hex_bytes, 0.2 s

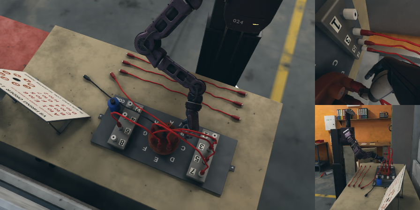R 88 1055 349, -67 61 -42, 52 -1 -86, 13, tips 12 21 104, 13 57 105, 6 36 62, -8 34 56, -18 33 50. Base. Camera 1178, 0 91 41, 100 1 0

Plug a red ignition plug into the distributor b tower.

8717EE6BA7EF895895D77800800800800800800800800800800800800800800800800800800
